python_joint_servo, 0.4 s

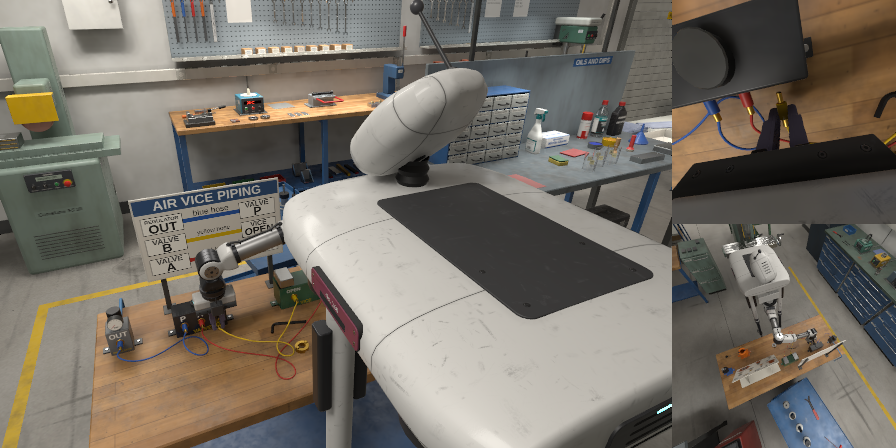R joints 15 95 -102 104 85 -77 90, 667 293 48, 13 0 -99, 1 -100 0, 12. Torso joints 682. Base. Camera -378 372 880, 82 -36 -46, -40 -92 0
arm.servo_j([0.256, 1.664, -1.782, 1.821, 1.481, -1.344, 1.566])
arm.gripper.move(0.012)
torso.move(0.682)
base.move(0.000, 0.000, 0.000)

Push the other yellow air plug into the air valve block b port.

arm.servo_j([0.263, 1.655, -1.781, 1.789, 1.481, -1.342, 1.529])
arm.gripper.move(0.000)
